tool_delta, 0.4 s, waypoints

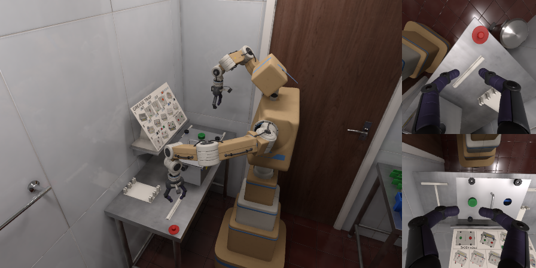R 103 741 1435, 0 100 0, -39 0 -92, 33, tips 0 -25 130, 0 24 130. L -126 1008 923, 1 100 1, -93 1 -36, 36, tips 0 27 146, 0 -26 147. Base. Camera 1173, 0 55 84, 100 0 0

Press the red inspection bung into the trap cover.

R500500500500500500499i500500500 L563540584499500497501t500500500i500499500 B500500500
